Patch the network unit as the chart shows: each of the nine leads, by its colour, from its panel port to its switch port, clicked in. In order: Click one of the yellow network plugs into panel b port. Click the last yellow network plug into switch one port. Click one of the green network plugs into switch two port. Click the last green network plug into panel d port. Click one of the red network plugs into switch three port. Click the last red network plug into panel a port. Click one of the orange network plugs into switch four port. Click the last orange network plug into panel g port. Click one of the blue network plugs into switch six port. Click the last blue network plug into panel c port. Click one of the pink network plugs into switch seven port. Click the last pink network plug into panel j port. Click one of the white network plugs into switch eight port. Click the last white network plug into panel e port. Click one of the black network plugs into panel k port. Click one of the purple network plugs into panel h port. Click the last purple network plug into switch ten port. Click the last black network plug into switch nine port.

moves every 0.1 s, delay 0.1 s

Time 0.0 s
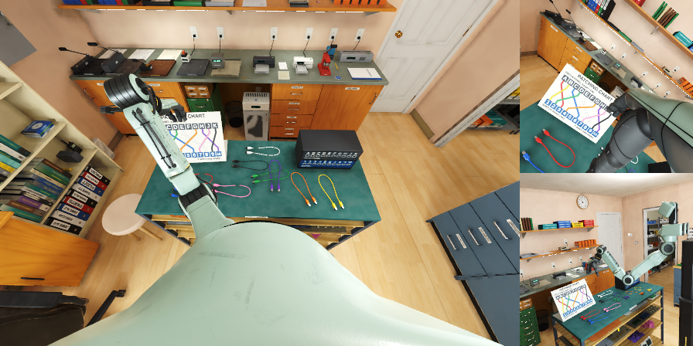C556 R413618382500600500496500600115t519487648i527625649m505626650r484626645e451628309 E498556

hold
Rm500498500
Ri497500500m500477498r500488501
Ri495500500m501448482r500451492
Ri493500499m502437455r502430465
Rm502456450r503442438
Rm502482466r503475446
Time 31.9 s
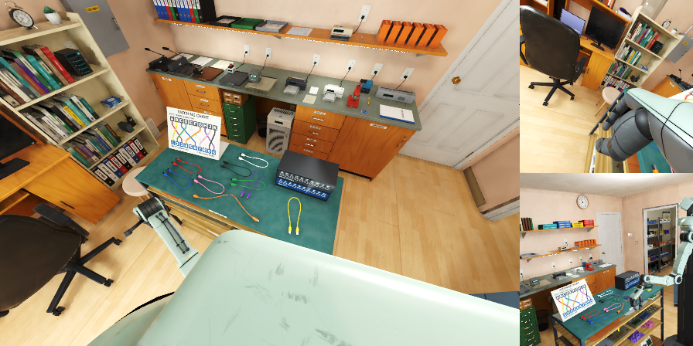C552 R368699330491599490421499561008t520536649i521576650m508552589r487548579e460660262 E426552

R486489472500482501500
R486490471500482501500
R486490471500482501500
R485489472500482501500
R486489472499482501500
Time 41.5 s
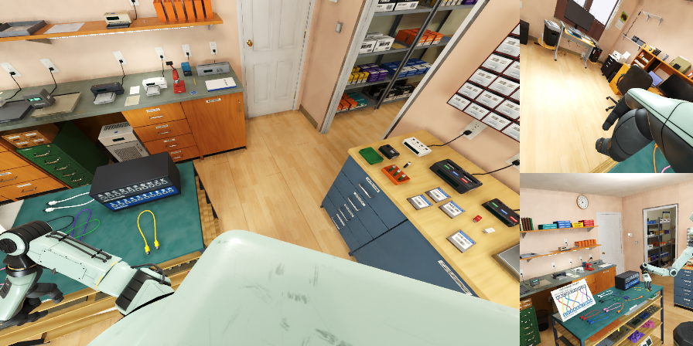C552 R335671252500599488451490413008t520536649i521576650m508552589r487548579e422641257 E426552

B500500438
B500500441
B500500444
R500500499 B500500448
B500500453
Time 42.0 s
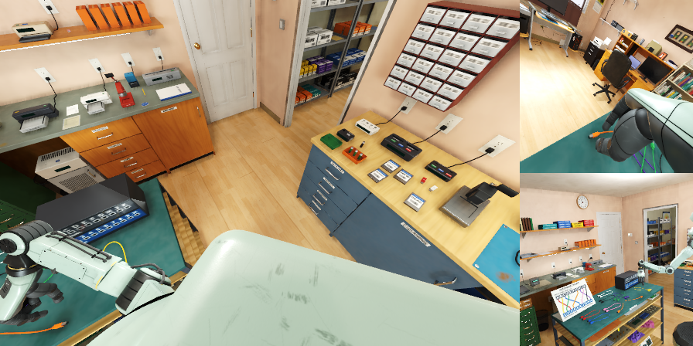C552 R335670252500599488451490413008t520536649i521576650m508552589r487548579e422641258 E426552

B500500459
R500500499 B500500465
B500500470
B500500476
B500500483
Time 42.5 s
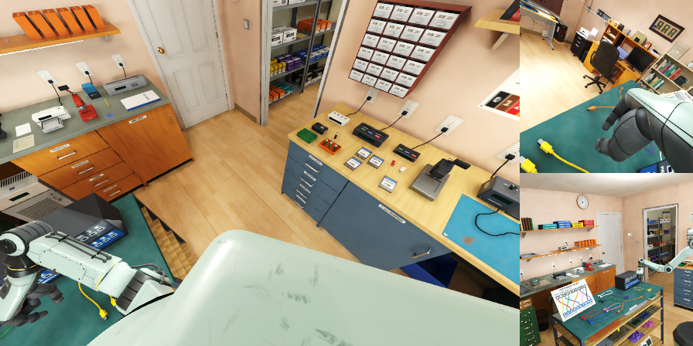C552 R335671252500599488451490413008t520536649i521576650m508552589r487548579e423641258 E426552

R500500498 B500500490
hold
hold
B500500500
E507500
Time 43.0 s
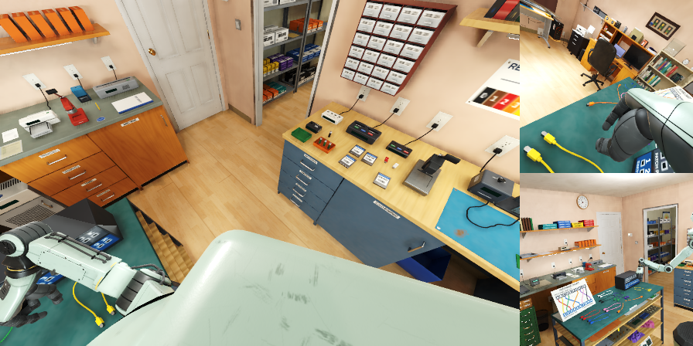C552 R335671251500599488451490413008t520536649i521576650m508552589r487548579e423641259 E426552

E526500
E554500
E585500
E613500
E635500
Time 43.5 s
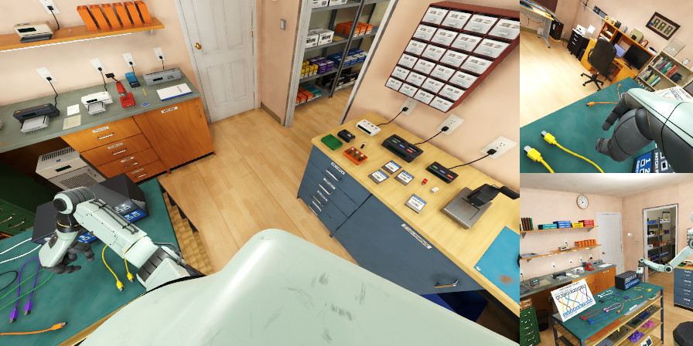C552 R345671292497599489431490428008t520536649i521576650m508552589r487548579e432641277 E441552

E650500
E657500
E656500
E646500
E628500
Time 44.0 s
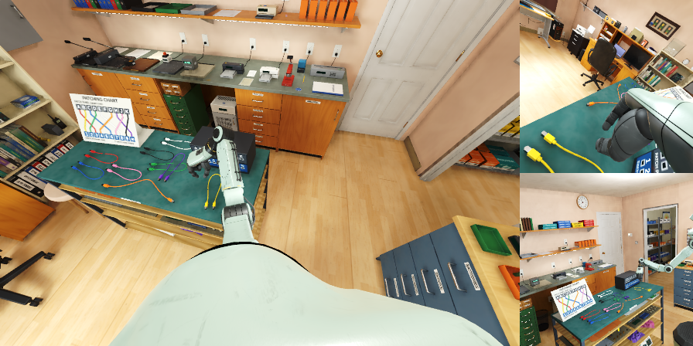C552 R439671386490599495401490502008t520536649i521576650m508552589r487548579e487641312 E488552

E602500
E571500
E540500
hold
hold
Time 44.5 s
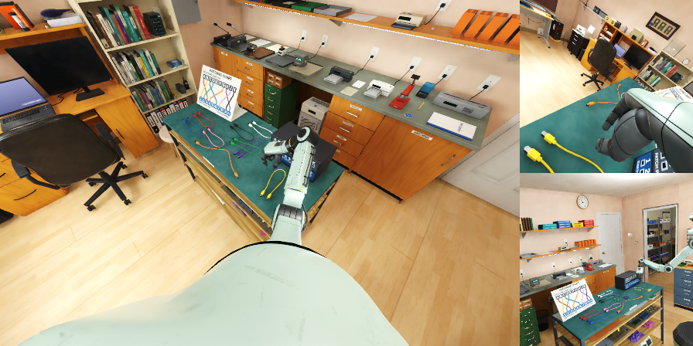C552 R514671397488599500412490546008t520536649i521576650m508552589r487548579e524641309 E514552

hold
hold
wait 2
R500503499497500501500
R499506498494500502500
R499509498491500503500
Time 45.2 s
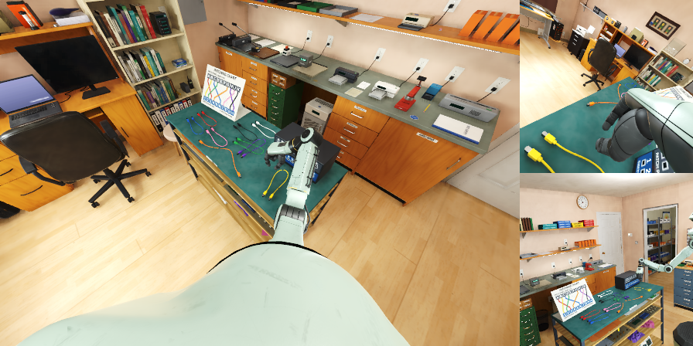C552 R516671397488599498412490547008t520536649i521576650m508552589r487548579e525641309 E515552

R498511497489499504500
R497514495486499504500
R497516494484500504500
R497517492483500505500
R497517491484500505500
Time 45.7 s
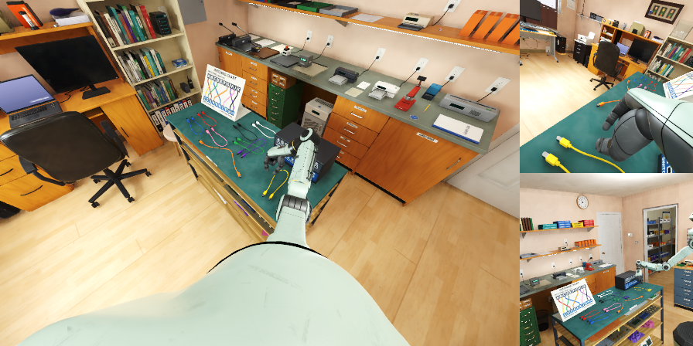C552 R514678393481595475413495548008t520536649i521576650m508552589r487548579e527633316 E515552

R498516492486500504500
R500514492488501504500
R502513493492501503500
R504512494495501503500
hold
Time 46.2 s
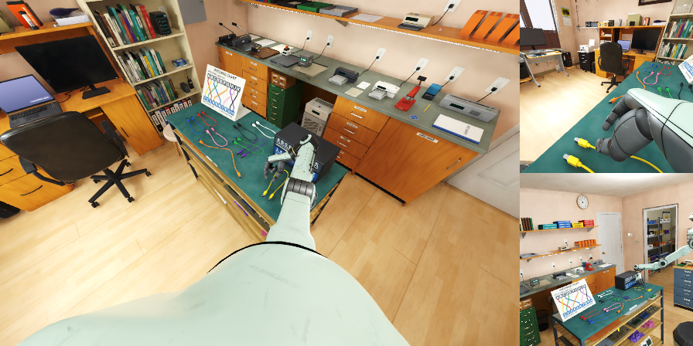C552 R513686387473583452413500549008t520536649i521576650m508552589r487548579e530622325 E515552

R501501500500501500500
hold
hold
R498504495i500501500
R495509490499501500500t500498500i500502500
